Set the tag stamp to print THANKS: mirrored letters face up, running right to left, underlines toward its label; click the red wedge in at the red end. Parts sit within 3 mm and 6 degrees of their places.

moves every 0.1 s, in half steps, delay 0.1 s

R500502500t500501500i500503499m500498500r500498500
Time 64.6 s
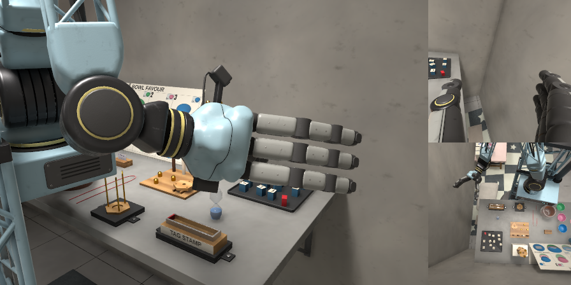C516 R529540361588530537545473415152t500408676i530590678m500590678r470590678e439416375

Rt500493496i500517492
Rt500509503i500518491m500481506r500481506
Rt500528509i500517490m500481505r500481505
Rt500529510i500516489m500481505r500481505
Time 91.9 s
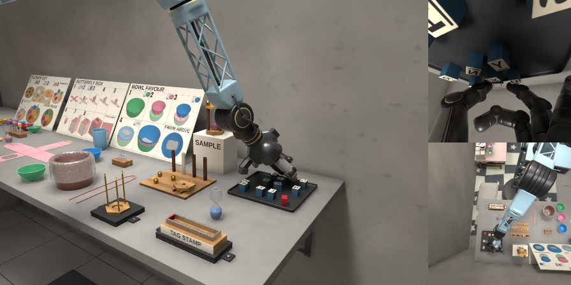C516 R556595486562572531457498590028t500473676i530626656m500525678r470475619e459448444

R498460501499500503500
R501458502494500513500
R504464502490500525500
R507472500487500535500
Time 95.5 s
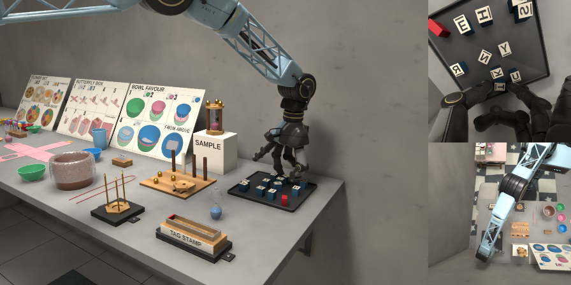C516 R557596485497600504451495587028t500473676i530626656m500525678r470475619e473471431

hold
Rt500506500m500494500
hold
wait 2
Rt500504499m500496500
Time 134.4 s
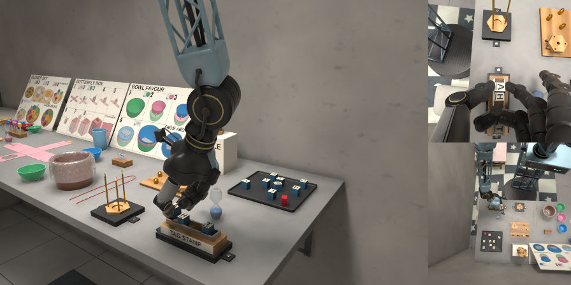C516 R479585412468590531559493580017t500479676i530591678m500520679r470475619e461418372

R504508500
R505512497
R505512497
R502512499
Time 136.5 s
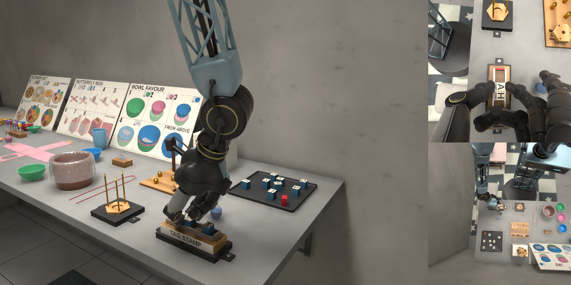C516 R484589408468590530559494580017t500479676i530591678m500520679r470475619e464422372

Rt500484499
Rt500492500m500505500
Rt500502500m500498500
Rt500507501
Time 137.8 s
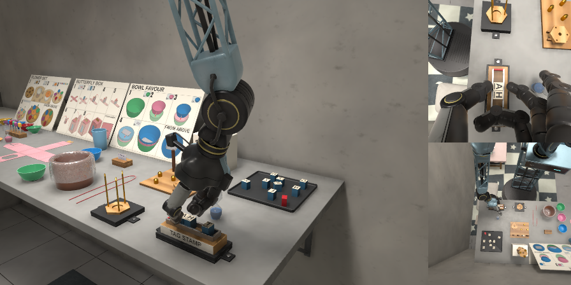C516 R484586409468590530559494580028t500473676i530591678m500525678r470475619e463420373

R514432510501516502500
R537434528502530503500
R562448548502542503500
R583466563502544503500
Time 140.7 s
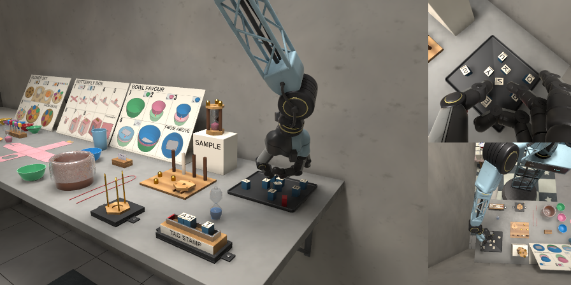C516 R548588468500587550600496507028t500473676i530591678m500525678r470475619e474445403

R499540510
R500532504
R498524501
R500514500
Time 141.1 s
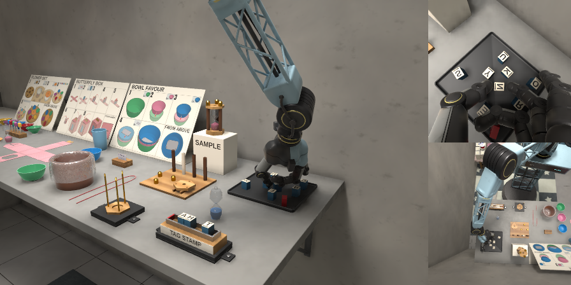C516 R548595470500587550600496507028t500473676i530591678m500525678r470475619e476451405

R499508498
R500506500
hold
hold
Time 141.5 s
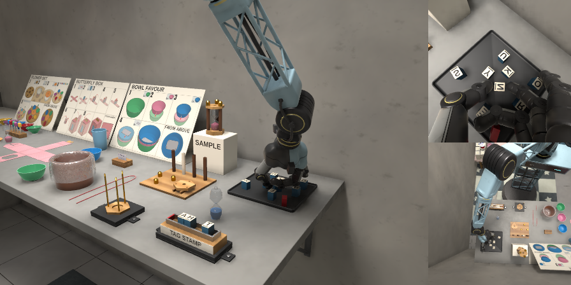C516 R548597470500587550600496507028t500473676i530591678m500525678r470475619e477453405

hold
Rt500506500m500494500
hold
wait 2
Rt500504500m500497500
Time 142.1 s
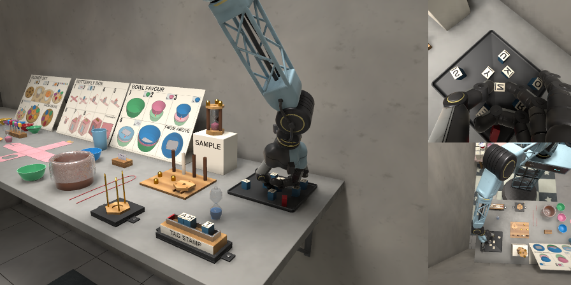C516 R548597470500587550600496507020t500477676i530591678m500520678r470475619e477453405

Rt500505500m500495500
Rt500507500m500493500
Rt500507499m500491499
Rt500507498m500490497
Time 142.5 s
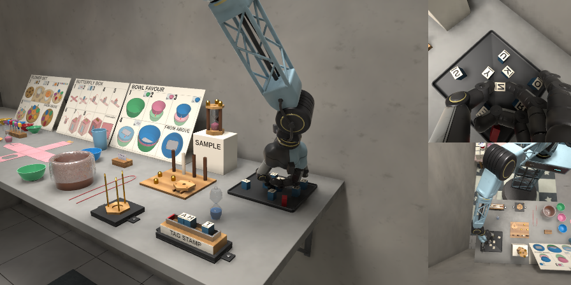C516 R548597470500587550600496507018t500479677i530591678m500520679r470475619e477453405

Rt500506497m500489496
R500504500
hold
R500502500
R499492498
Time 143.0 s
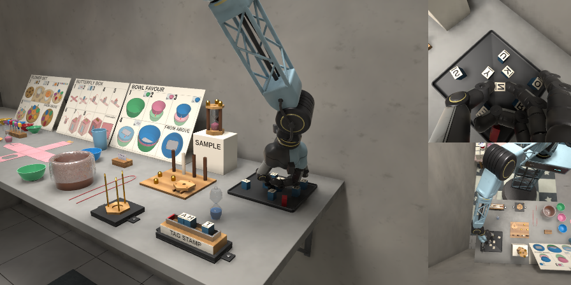C516 R548597470500587550600496507017t500479676i530591678m500520679r470475619e477453405

R500478496e486466504
R497458481
R494442461
R484438430500494500500
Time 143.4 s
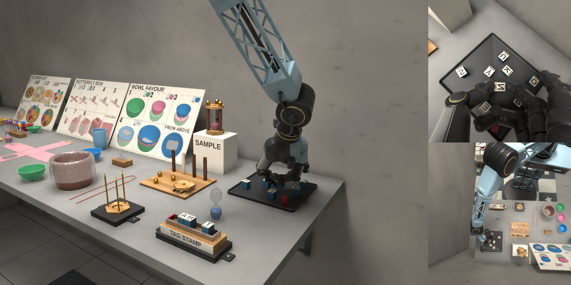C516 R547591467500587550600496507017t500479676i530591678m500520679r470475619e475449405

R471442407500488500500
R459450396500480500500
R449458395500472500500
R439466397501466502500
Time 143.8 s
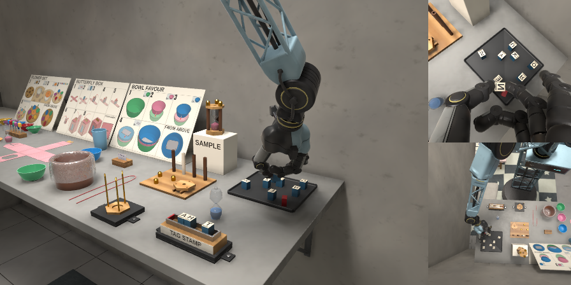C516 R541579449497587550598494516017t500479676i530591678m500520679r470475619e471435393

R429472403501464502500
R419478411501462502500
R410482420500462500500e469450463
R404488428501460502500
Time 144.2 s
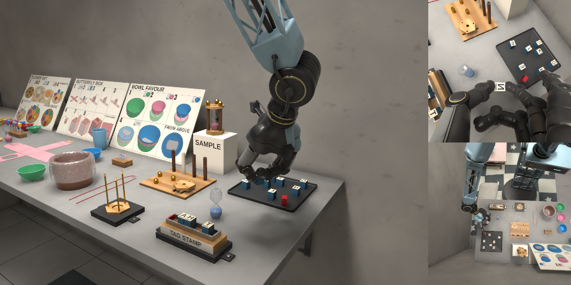C516 R526573429485586548591493540017t500479676i530591678m500520679r470475619e467426380

R398494437499458503500
R392502446499458503500
R386508456500458500500
R384516467500458500500
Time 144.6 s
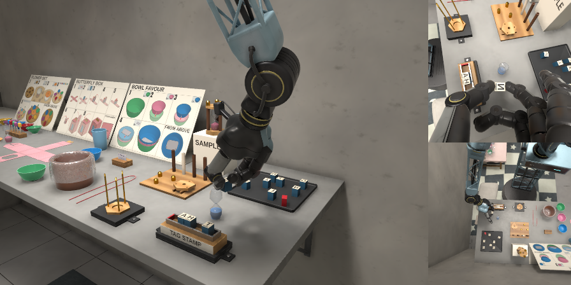C516 R504572417473586542577493564017t500479676i530591678m500520679r470475619e462418373

R386524478501460502500
R401538490499472503500
R420546494499486503500
R452546495498494501500
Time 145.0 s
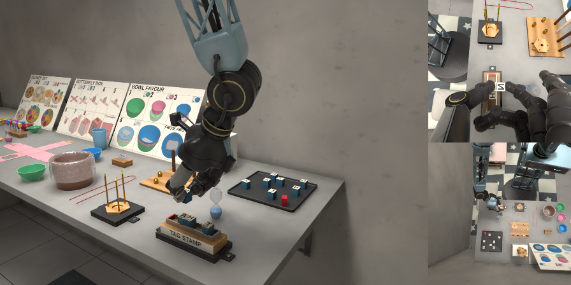C516 R483577413464586536561492579017t500479676i530591678m500520679r470475619e459415371

R481540496
R498530497
R502518499
R503508498
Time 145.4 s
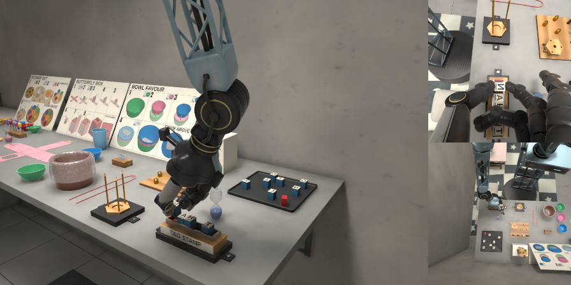C516 R479585412463586535559493580017t500479676i530591678m500520679r470475619e463420370

R502504499
hold
hold
hold
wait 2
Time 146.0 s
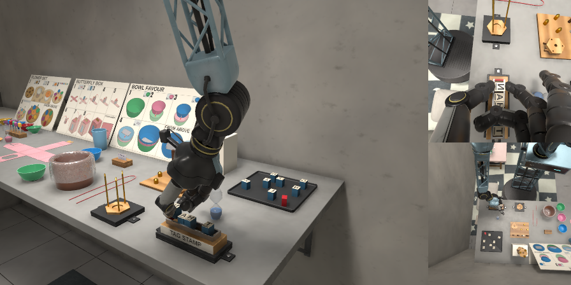C516 R479585412464586535559493580017t500479676i530591678m500520679r470475619e463421370

hold
R500504500500502500500
R500508500
R502510499500502500500
R505512497
R505512497
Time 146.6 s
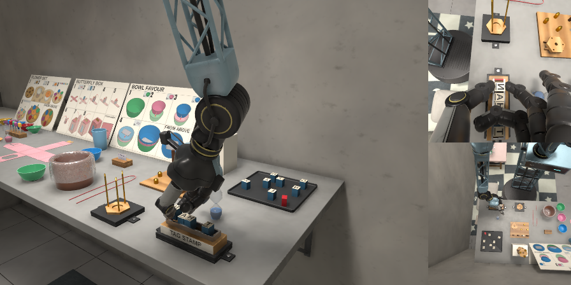C516 R479586411464586535560493579017t500479676i530591678m500520679r470475619e463421370

R501512497
R500510500
R502508499
R505506497
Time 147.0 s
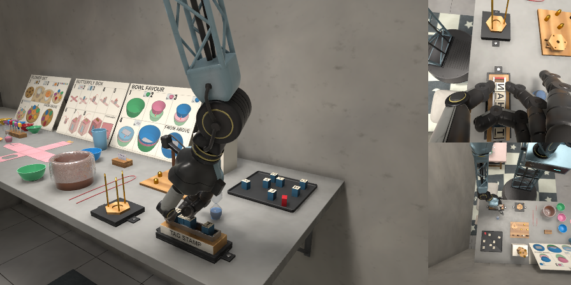C516 R480588411464586535560493579017t500479676i530591678m500520679r470475619e465423369

R507502493
R509502492
R510502494
R510502494
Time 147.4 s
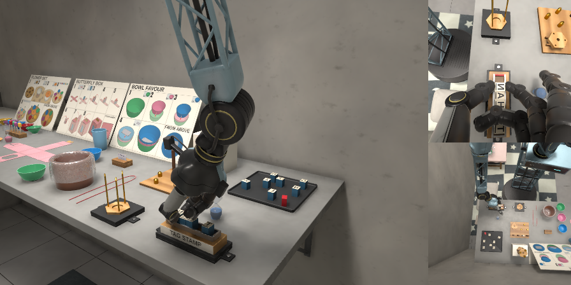C516 R481588410464586535560493579017t500479676i530591678m500520679r470475619e465424369

R510502494
R508502495
R507506496
hold
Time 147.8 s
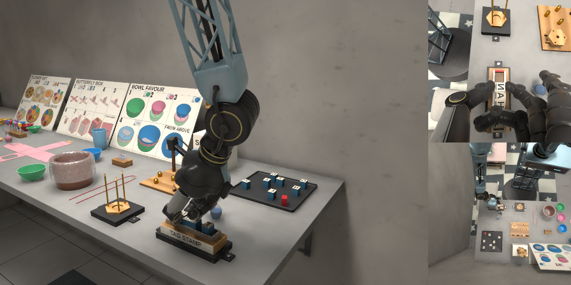C516 R483588408464586535560493579017t500479676i530591678m500520679r470475619e465424368

hold
hold
Rt500490500m500507500
Rt500485499m500510500
Rt500484499
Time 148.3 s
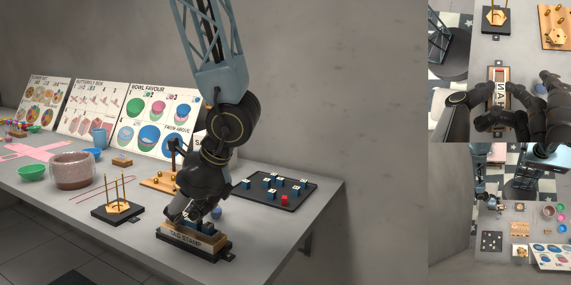C516 R484589408464586535560493579018t500478676i530591678m500520679r470475619e466425368

Rt500492500m500505500
Rt500502500m500498499
Rt500507500
Rt500507500m500496499
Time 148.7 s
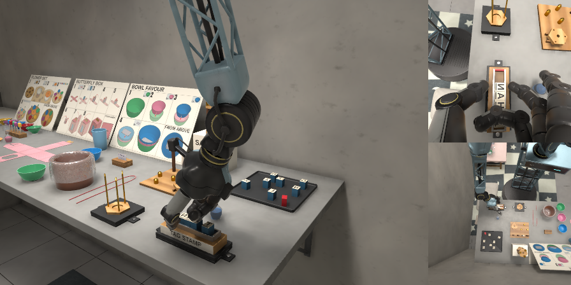C516 R484589408464586535560493579039t500466676i530591678m500528679r470475619e466425368

Rt500505500
hold
hold
hold
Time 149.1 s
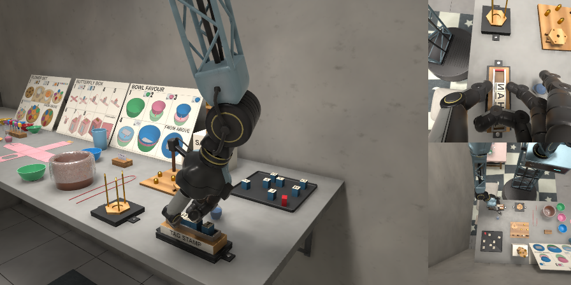C516 R484589408464586535560493579028t500473676i530591678m500525678r470475619e466425368

R501496502
R502488503
R502472503
R502458503500502500500
R510448508500510500500
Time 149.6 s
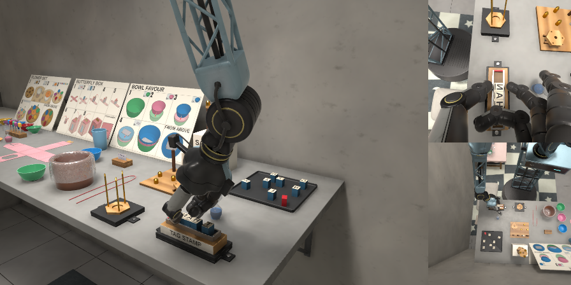C516 R484586409464586535560493579028t500473676i530591678m500525678r470475619e464423368

R521446518500522500500
R540450533497538499500e461448513
R556458547497552499500e465454520
R565468561497556499500e473464524
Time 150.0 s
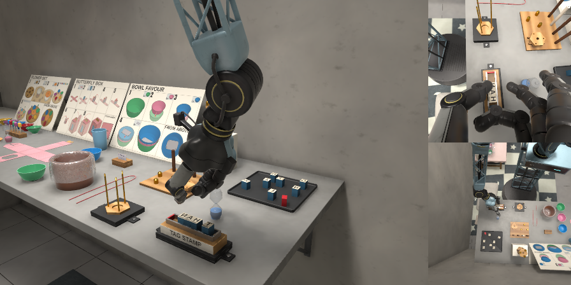C516 R488575412470587539572493570028t500473676i530591678m500525678r470475619e458414369

R572476563499556498500e480472527
R576484570499554498500e487480535
R576490575499554498500
R574498578497554499500
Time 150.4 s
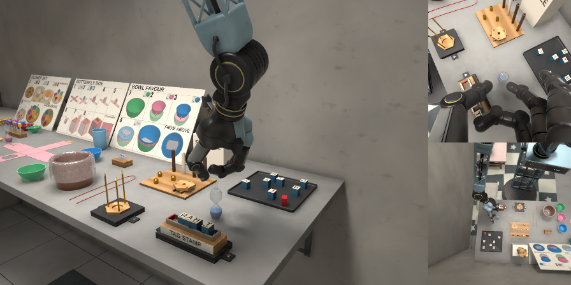C516 R503569425487588546593494537028t500473676i530591678m500525678r470475619e456410376

R577504579497552499500
R576510582499552498500
R576516582499552498500
R573524581497552499500
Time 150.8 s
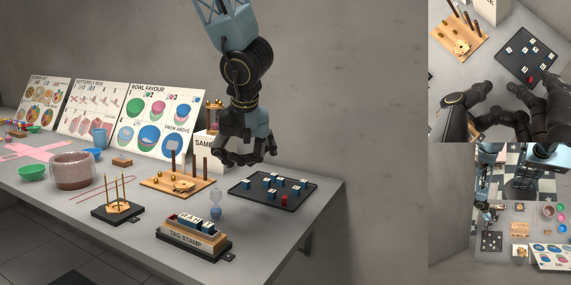C516 R519568442503589546600496501028t500473676i530591678m500525678r470475619e457412387

R573528584497550499500
R569534586496550498500
R567538583498550497500
R559540574498546497500
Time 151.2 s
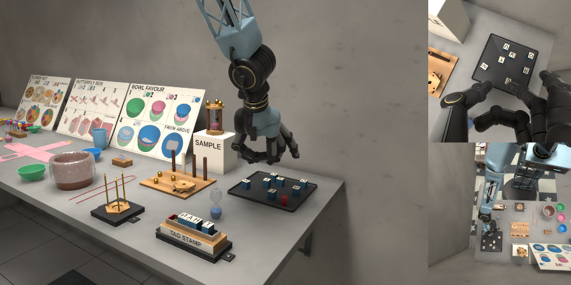C516 R534573459518589541594497466028t500473676i530591678m500525678r470475619e460419404

R549540561499540498500
R534532542499528498500
R522526526499518498500
R513518513499510498500
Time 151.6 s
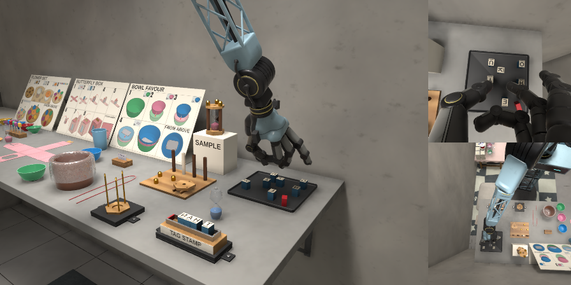C516 R544580472528590534582497442028t500473676i530591678m500524678r470475619e460428422

R505516508499504498500
hold
R500506500
hold
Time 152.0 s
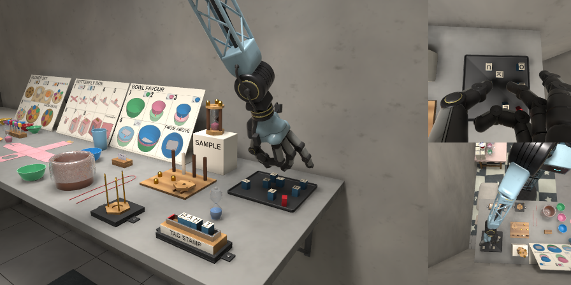C516 R546583474530590532579496439028t500473676i530591678m500525678r470475619e460431426

hold
R500502500
hold
R501504502
R508512509
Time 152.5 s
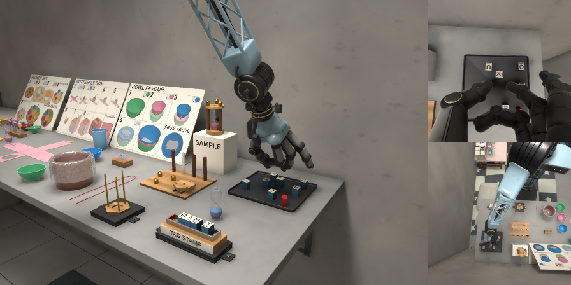C516 R546583474530590532579496439028t500473676i530591678m500525678r470475619e460431426

R515522516
R518534521
R518540521
R512542516
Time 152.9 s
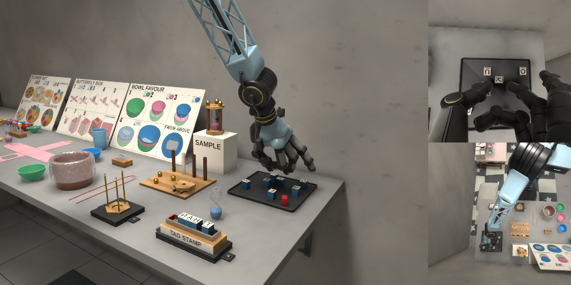C516 R549588477530590532579496439028t500473676i530591678m500525678r470475619e461435429

R505540508
R501532502
R500524500
R500516500
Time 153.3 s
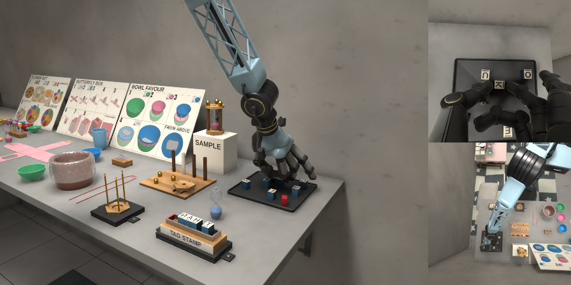C516 R550595479530590532579496439028t500473676i530591678m500525678r470475619e464442431

R500510500
R502504499
hold
hold
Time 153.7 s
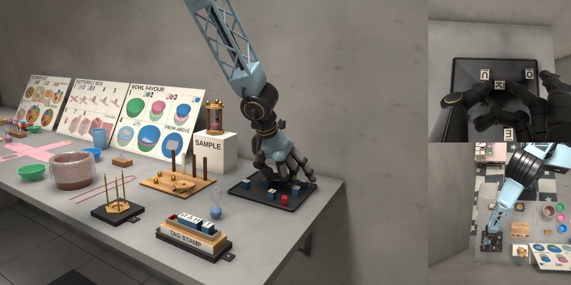C516 R550596478530590532579496439028t500473676i530591678m500525678r470475619e465444430

hold
Rt500506500m500494500
hold
hold
hold
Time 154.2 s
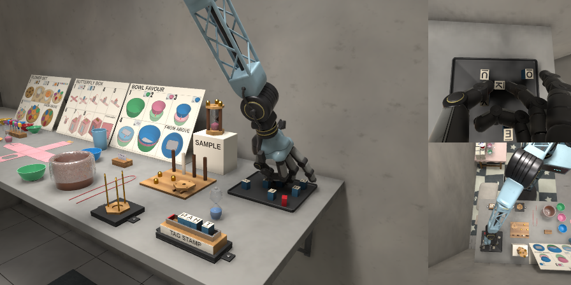C516 R550596479530590532579496439020t500477676i530591678m500520678r470475619e465444430

Rt500504500m500496499
Rt500505500m500494499
Rt500506500m500493498
Rt500506499m500491498
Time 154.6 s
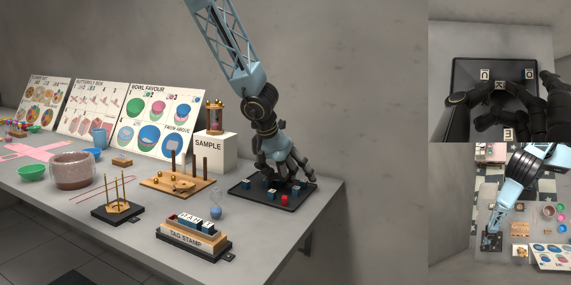C516 R550596479530590532579496439018t500479676i530591678m500520679r470475619e465444430

Rt500506498m500490497
Rt500506497m500488496
hold
hold
R500492500
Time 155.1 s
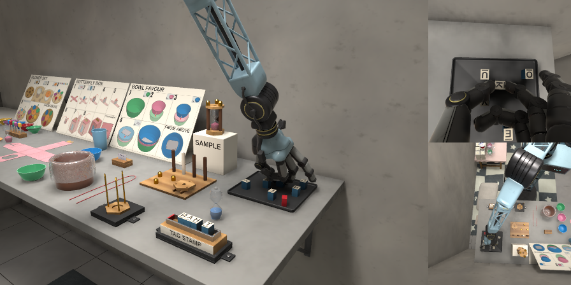C516 R550596478530590532579496439017t500479676i530591678m500520679r470475619e465444430

R496478498
R488454489e471444502
R477438475500502500500e462424493
R458426456500510500500
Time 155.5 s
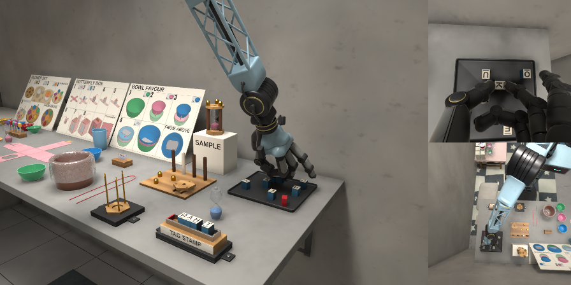C516 R549592478530590532579496439017t500479676i530591678m500520679r470475619e463439430

R440428439500522500500
R426436429498534501500
R419446426498542501500
R416456425498546501500
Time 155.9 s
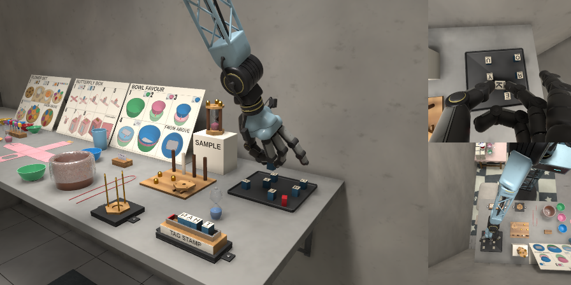C516 R537575465536590527567495426017t500479676i530591678m500520679r470475619e453416417

R416464421498550501500
R414474422498552501500
R410482427498552501500e451440472
R409490428497552502500e451448486
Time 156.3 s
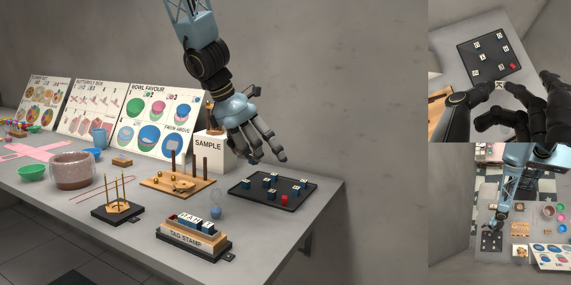C516 R523567451542589514541495409017t500479676i530591678m500520679r470475619e448407407

R410496427497554502500e452454500
R411504431496556500500
R413510435496558500500
R414520436497558502500
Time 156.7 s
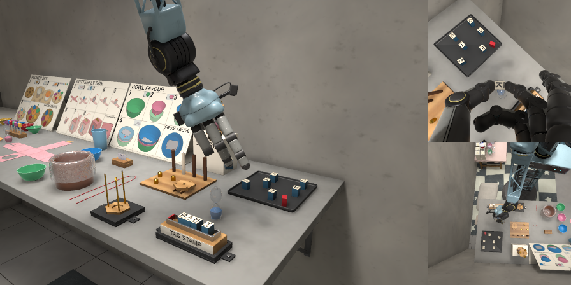C516 R505565437545589497505495400017t500479676i530591678m500520679r470475619e442399404

R417528437498558501500
R420540442497558499500
R426548448496558500500
R439556456497550502500
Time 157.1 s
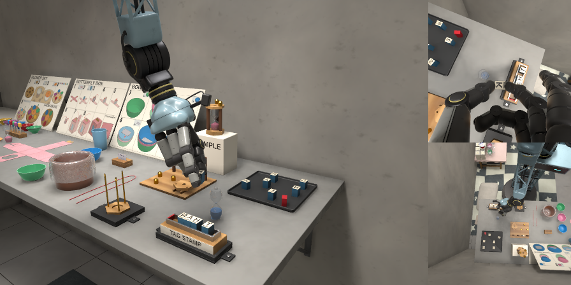C516 R488569423540590480465494406017t500479676i530591678m500520679r470475619e441400407

R451558465497538502500
R469552474498522501500
R485542484e518518498
R495528489
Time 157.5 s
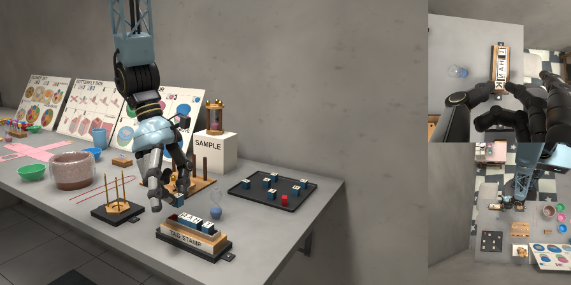C516 R478580416532590469441493419017t500479676i530591678m500520679r470475619e448407412

R498518494
hold
R501506502
hold
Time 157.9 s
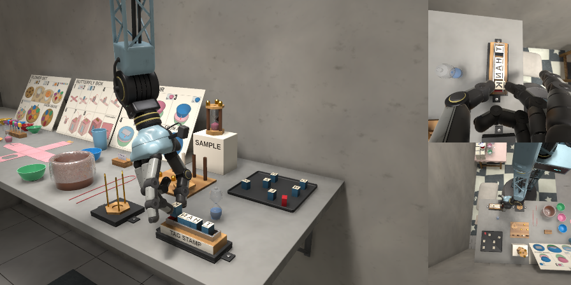C516 R477584414532590469441493420017t500479676i530591678m500520679r470475619e451411412

hold
hold
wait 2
R497504499
R497506499502500499500
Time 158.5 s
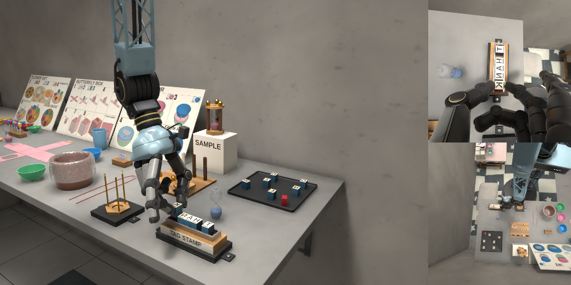C516 R477584414532590469441493420017t500479676i530591678m500520679r470475619e451411412

R498510501503500498500
R502514499
R502514499
R503514498
